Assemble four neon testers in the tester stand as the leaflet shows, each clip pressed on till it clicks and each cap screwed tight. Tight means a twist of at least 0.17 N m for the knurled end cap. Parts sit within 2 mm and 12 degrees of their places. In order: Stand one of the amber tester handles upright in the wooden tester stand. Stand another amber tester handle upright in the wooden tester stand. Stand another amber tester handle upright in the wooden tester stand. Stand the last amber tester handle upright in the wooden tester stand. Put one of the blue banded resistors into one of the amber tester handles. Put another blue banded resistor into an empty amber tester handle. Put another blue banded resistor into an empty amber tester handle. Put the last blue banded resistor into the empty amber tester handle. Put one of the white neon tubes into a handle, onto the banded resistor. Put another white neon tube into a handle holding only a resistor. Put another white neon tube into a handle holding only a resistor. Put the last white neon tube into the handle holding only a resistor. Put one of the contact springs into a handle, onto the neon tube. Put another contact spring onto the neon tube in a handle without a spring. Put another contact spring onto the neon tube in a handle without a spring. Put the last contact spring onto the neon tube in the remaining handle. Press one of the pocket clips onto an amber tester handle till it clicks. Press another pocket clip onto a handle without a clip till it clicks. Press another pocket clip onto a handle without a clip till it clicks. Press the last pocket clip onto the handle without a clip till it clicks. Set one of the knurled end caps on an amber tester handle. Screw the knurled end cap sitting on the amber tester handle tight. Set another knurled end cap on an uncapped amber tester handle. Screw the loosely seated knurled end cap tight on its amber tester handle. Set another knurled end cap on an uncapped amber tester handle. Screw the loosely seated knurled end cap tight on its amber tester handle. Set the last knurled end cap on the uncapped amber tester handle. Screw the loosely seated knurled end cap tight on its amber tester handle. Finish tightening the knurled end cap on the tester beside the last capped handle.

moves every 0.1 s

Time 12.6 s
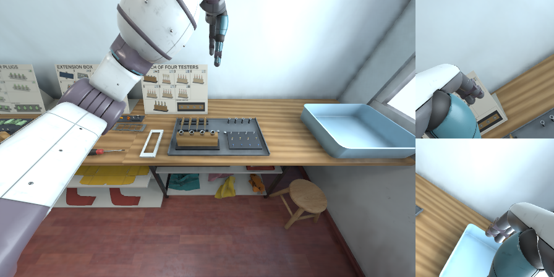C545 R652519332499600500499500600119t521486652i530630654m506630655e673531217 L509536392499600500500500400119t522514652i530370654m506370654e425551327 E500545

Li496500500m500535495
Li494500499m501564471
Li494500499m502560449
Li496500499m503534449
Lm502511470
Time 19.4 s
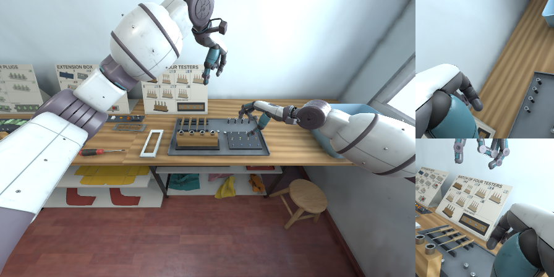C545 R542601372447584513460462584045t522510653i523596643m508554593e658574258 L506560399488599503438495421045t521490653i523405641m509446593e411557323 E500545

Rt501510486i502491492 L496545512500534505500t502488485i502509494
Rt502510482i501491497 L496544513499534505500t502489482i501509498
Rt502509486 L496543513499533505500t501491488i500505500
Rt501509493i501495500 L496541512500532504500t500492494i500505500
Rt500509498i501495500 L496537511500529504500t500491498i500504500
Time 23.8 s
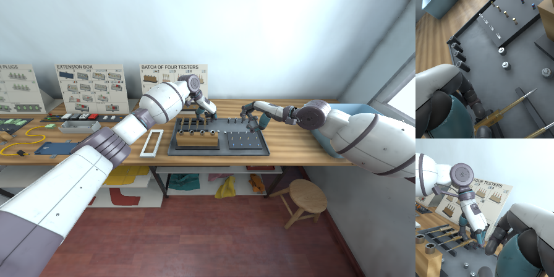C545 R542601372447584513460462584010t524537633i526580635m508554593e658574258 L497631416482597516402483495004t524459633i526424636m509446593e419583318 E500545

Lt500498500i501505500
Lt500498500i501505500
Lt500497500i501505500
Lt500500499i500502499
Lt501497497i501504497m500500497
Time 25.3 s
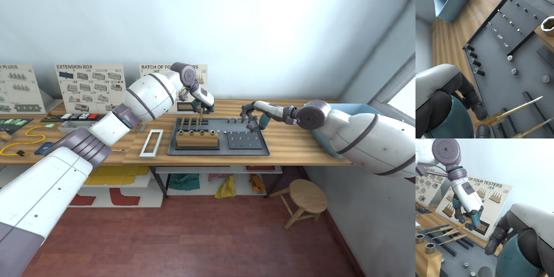C545 R542601371447584513460462584010t524537633i526580635m508554593e658574258 L492613412479593531402482488000t524457633i527429636m509446581e406581314 E500545

L475461472530494503500m500499498
L475461472531494503500
L475462472531493504500
L476464472531493504500
L477468468531493504500
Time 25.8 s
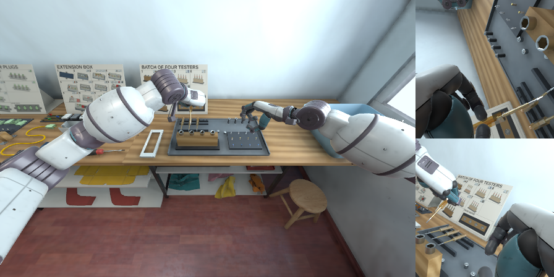C545 R542601372447584513460462584010t524537633i526580635m508554593e658574258 L478590398468559574406489467000t524457633i528429636m509445579e380584298 E500545

L479474462531493504500
L483482455531493504500
L487488452530493504500
L490494456528493504500e490532464
L492498464525493504500e495529469
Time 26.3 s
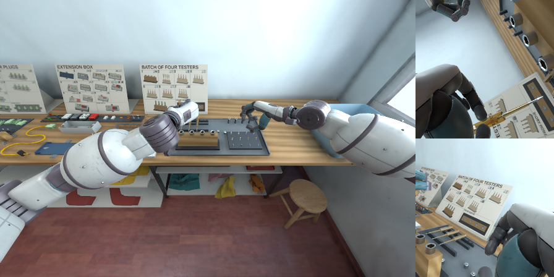C545 R542601372447584513460462584010t524537633i526580635m508554593e658574258 L471580377457516589411505456000t524457633i528429636m509445579e369596279 E500545

L494502473518495503500
L496505481510497502500
L498509490504498502500
L499511497
L500509501
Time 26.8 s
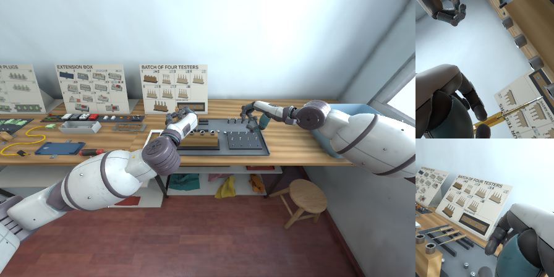C545 R542602372447584513460462584010t524537633i526580635m508554593e658574258 L469583370453503588412508453000t524457633i528429636m509445579e367604271 E500545

hold
hold
hold
L500502500502500499500
L500504501506500499500
L500506501507499499500
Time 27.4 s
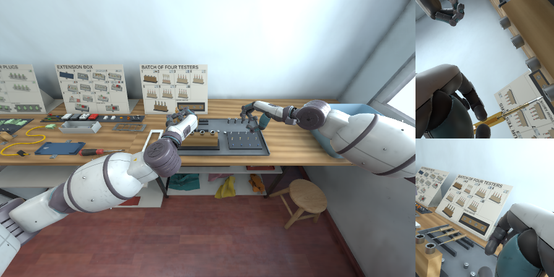C545 R542602372447584513460462584010t524537633i526580635m508554593e658574258 L469584370453501588412511453000t524457633i528429636m509445579e368606269 E500545

L500507501
L501507500502500500500
L501507500502501500500
L500507500
L499506500501500500500
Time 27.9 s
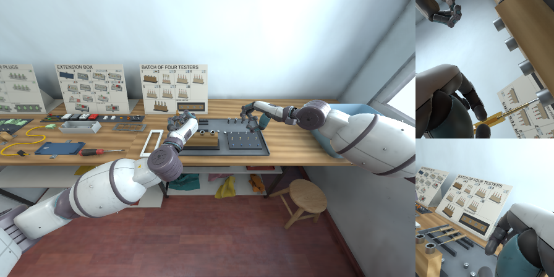C545 R542602372447584513460462584010t524537633i526580635m508554593e658574258 L469587370453496588412513454000t524457633i528429636m509445579e368609266 E500545

L500506500
L500507500
L500507500e500501499
L500506500e499500499
L500506500e500501499
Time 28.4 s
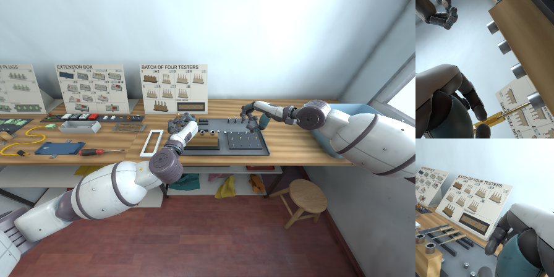C545 R542601372447584513460462584010t524537633i526580635m508554593e658574258 L469590370453496588412513454000t524457633i528429636m509445579e369610265 E500545

L500506500e500502498
L500506500t502492497e501502498
L500506500e501502498
L500506500e501502498
L500506500e501502498
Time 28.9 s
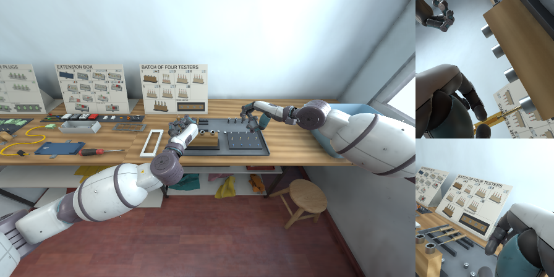C545 R542601372447584513460462584010t524537633i526580635m508554593e658574258 L469593370453496588413514454000t525457633i528429636m509445579e369611264 E500545

L500505500e501502498
L500507500e501502498
L500507500e501502498
L500506500e501502498
L500506500e501502498
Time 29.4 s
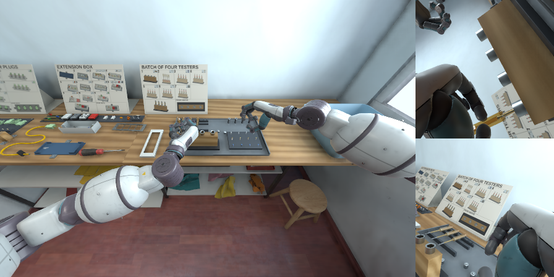C545 R542601372447584513460462584010t524537633i526580635m508554593e658574258 L469596370453496588412514454000t525457633i528429636m509445579e369612263 E500545

L500506500e501502498
L500506500e501502498
L500506500e501502498
L500506500e500502498
L500506500e500502498
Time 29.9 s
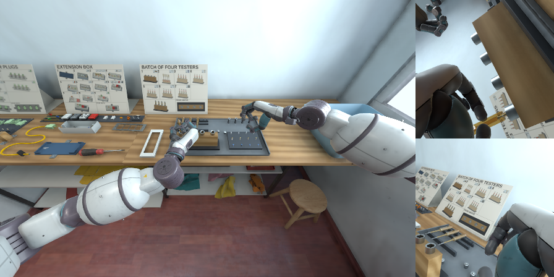C545 R542601372447584513460462584010t524537633i526580635m508554593e658574258 L469599370453496588413514454000t525457633i528429636m509445579e369613262 E500545

L500506500e501502498
L500506500e501502498
L500506500e501502498
L500507500e501502498
L500507500e501502498
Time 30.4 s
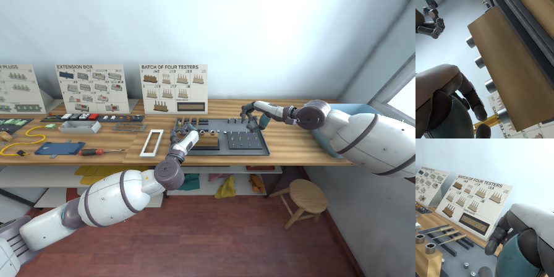C545 R542601372447584513460462584010t524537633i526580635m508554593e658574258 L469602370453496588413514454000t525457633i528429636m509445579e369614261 E500545

L500506500e501502498
L500506500e501502498
L500506500e501502498
L500505500e501501499
Le500500499
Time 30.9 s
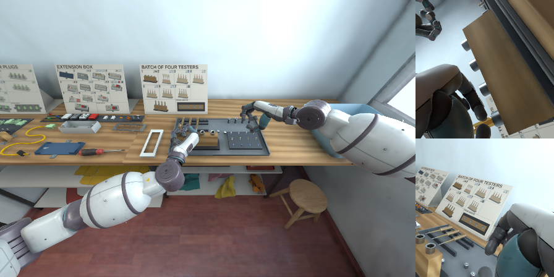C545 R542601372447584513460462584010t524537633i526580635m508554593e658574258 L469605370453496588413513454000t524457633i528429636m509445579e370615260 E500545

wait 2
Lt503493497i501507496
Lt501497498i500504498
L500502500t500501500i501500500
Li500499500
Lt500501500i500499500
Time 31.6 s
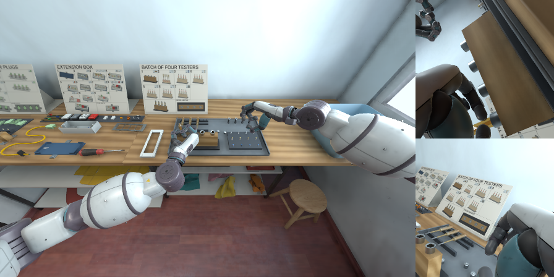C545 R542602372447584513460462584010t524537633i526580635m508554593e658574258 L469606370453496588412514454001t524458633i528428636m509445579e370615259 E500545

Lt500501500i499499500
Lt500502500i500498500
Lt500505500i499494500m500500502
L501499499t500506500i499492499m500501507
L504499492t500504500m500500507
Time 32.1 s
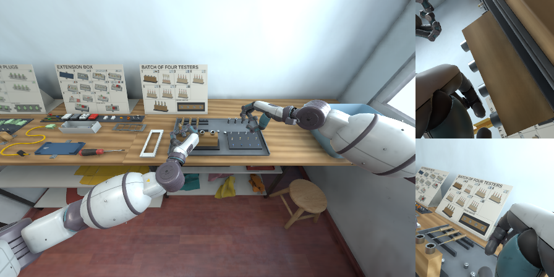C545 R542601372447584513460462584010t524537633i526580635m508554593e658574258 L469606370453496588412514454008t524463633i527422636m509445582e370615259 E500545

L508497485m500500508
L509487484m500500507
L507474489m500501506e501496508
L504462499m500500503e501489518
L503457508498500500500e501484525
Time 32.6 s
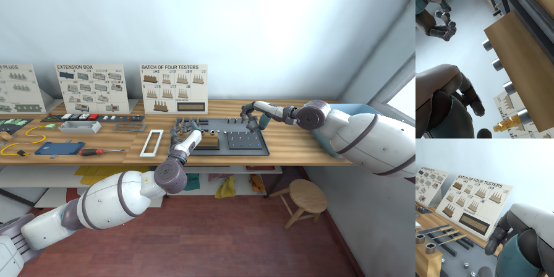C545 R542601372447584513460462584010t524537633i526580635m508554593e658574258 L472597365453496588412513454011t524464633i526419635m509446592e371614262 E500545

L503465515489502499500m500500501e500477530
L503477518479505497500e496468533
L503486521473506497500e495461536
L503491525471507497500
L503493529470507497500
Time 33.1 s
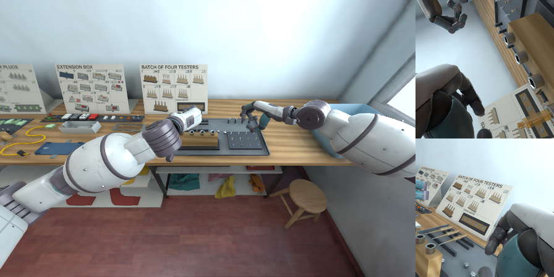C545 R542601372447584513460462584010t524537633i526580635m508554593e658574258 L475586376461531587409499459011t524464633i526419635m509446593e370598279 E500545

L504495531469507496500
L504495532468507496500
L505499533466507496500
L506504534466507496500
L510516537469507495500
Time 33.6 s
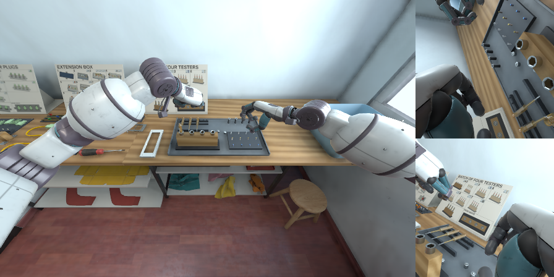C545 R542601372447584513460462584010t524537633i526580635m508554593e658574258 L478588391472574561404485475011t524464633i526419635m509446593e376580297 E500545

L514528540472506496500
L516539539475505496500
L516543537477505497500
L515545535477505497500
L514543532478505498500
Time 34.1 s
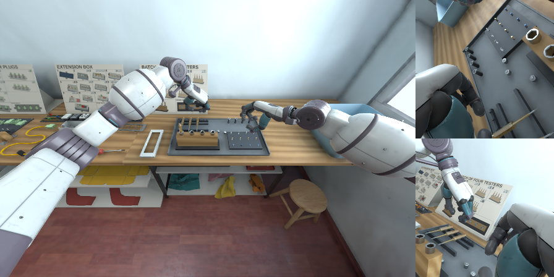C545 R542601372447584513460462584010t524537633i526580635m508554593e658574258 L486609409482595526402483491011t524464633i526419635m509446593e398579311 E500545

L509541525485503499500
L504537517493502499500
L499527509498500500500
L497517504
L498507502
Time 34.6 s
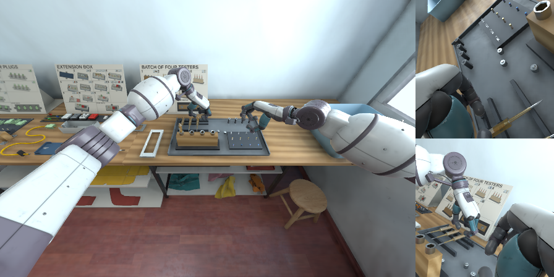C545 R542601372447584513460462584010t524537633i526580635m508554593e658574258 L487623415483597515401483496011t524464633i526419635m509446593e412581316 E500545

hold
L500501500
hold
hold
hold
L499505501
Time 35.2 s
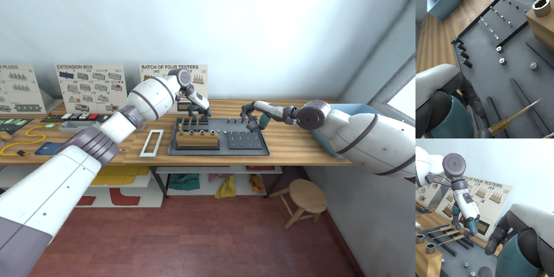C545 R542601372447584513460462584010t524537633i526580635m508554593e658574258 L487624415483597516402483495011t524464633i526419635m509446593e411581316 E500545

L498511502
L497515502e500502499
L497514502
L498511502
L499509501
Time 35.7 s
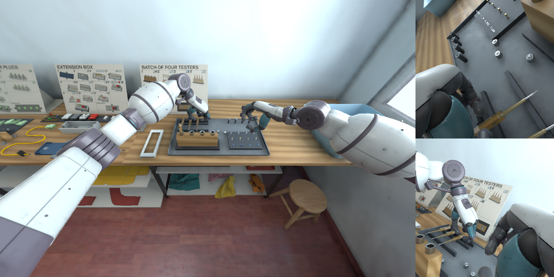C545 R542602372447584513460462584010t524537633i526580635m508554593e658574258 L486630416483597516402483495011t524464633i526419635m509446593e412583315 E500545

hold
L499501501
hold
hold
hold
Lt500497500i500503500
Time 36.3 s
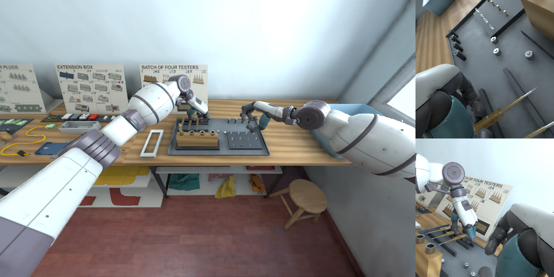C545 R542602372447584513460462584010t524537633i526580635m508554593e658574258 L486631416483597516402483495011t524464633i526419635m509446593e412583315 E500545

Lt500495500i500505500
hold
Li500505500
Lt500498500i500505500
Li500505500
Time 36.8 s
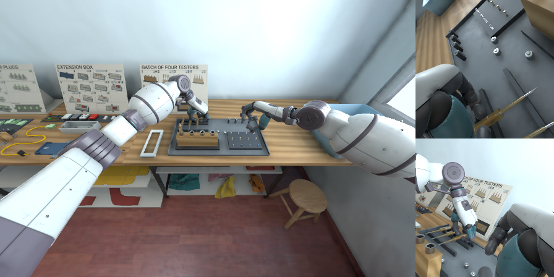C545 R542602372447584513460462584010t524537633i526580635m508554593e658574258 L486631416483597516402483495003t524459633i527426635m509446593e412583315 E500545

Lt500497500i501505500
Lt500500499i500501499
Lt501497498i501503498m500500497
Lt501493496i501506496m500501496
L500495500m500501496
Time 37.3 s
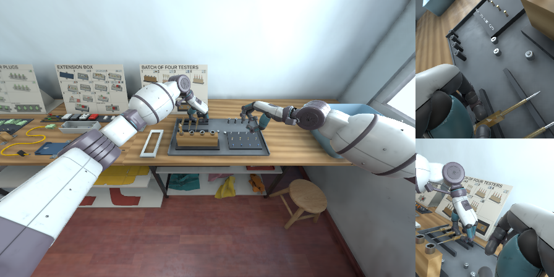C545 R542602372447584513460462584010t524537633i526580635m508554593e658574258 L486631416483597516402483495000t524458632i527429635m509446590e412583315 E500545

L500487500t501492497i501508497m500500496
L500478499m500500496
L500474498m500500496
L500472495503500500500t501492497m500500496
L499473491508498501500
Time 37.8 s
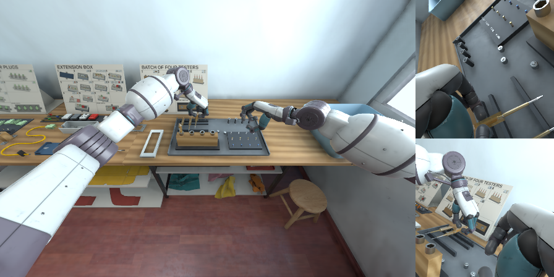C545 R542602372447584513460462584010t524537633i526580635m508554593e658574258 L486621415483597517402483495000t524458633i527430636m509446584e410580316 E500545

L498472485516496502500m500500496
L497468480524495503500
L497463474529494503500e451503475
L497460472531493504500m500498498
L497461471531493504500
